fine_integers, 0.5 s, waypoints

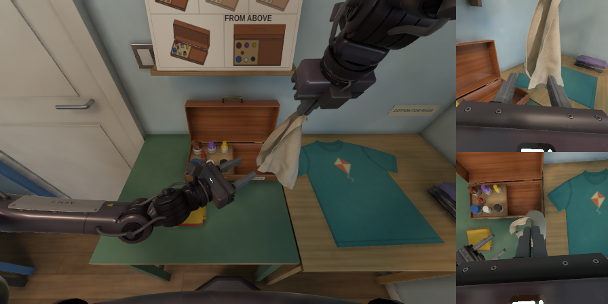R 456 -170 1212, 44 2 -90, 4 -100 0, 3. L 416 -45 1046, 58 -81 -9, -82 -58 0, 50. Base. Head 0 48. Camera 133 0 1431, 67 0 -75, 0 -100 0
45617,-17017,121199,-30535,-637,-7023,298,41586,-4491,104635,17285,-8942,15841,4998,0,0,0,-2,8379

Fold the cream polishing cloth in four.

45621,-17023,121201,-30536,-632,-7024,451,44563,-6148,104197,17282,-8940,15843,2598,0,-11,-2,1,8375
